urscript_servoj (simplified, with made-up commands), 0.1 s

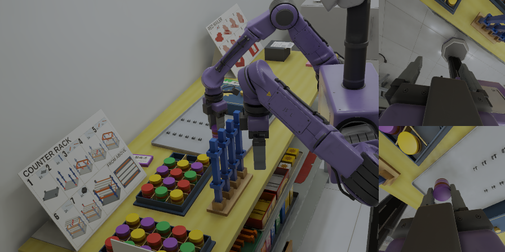R joints 150 -2 0 107 15 -51 -26, 491 -239 113, 0 0 -100, 63 -78 0, 41. L joints 169 71 52 120 6 -145 105, 331 301 348, 0 0 -100, -1 -100 0, 94. Torso joints 740. Base. Camera 327 1344 1035, 15 -86 -49, -99 -11 -11
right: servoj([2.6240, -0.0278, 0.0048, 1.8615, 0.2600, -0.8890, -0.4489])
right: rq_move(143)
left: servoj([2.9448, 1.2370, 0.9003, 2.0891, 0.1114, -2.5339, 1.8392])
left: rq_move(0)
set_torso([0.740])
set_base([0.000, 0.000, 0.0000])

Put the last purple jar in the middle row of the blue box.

right: servoj([2.5215, -0.1182, 0.0479, 1.6351, 0.3601, -1.0309, -0.2467])
right: rq_move(170)
set_base([0.000, 0.000, 0.0001])
